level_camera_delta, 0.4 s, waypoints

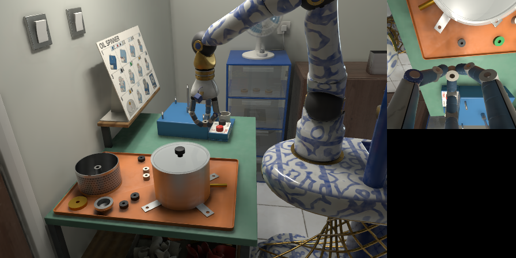R 25 422 906, 0 100 -1, -71 0 70, 16, tips 0 -15 146, 14 8 146, -14 9 145. Base. Camera 594, -2 44 90, 100 4 0

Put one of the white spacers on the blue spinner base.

R497511664501500500485t500510496i487491492m512494494 B500500500
